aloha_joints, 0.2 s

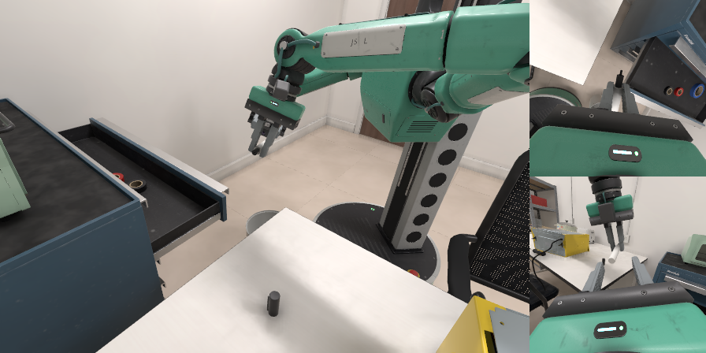R joints 65 14 -80 99 -55 -3 -79, 544 239 918, 19 97 15, 92 -23 32, 52. L joints -37 122 41 115 94 -69 114, 571 372 929, 34 10 -93, 86 -42 27, 17. Torso joints 457. Camera 615 941 1218, -9 -84 -53, -100 8 4
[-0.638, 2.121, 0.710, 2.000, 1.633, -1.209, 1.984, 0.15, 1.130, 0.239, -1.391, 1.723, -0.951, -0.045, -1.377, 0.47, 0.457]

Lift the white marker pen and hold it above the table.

[-0.645, 2.143, 0.727, 2.001, 1.626, -1.222, 2.102, 0.01, 1.045, 0.202, -1.346, 1.714, -0.973, -0.092, -1.392, 0.47, 0.455]
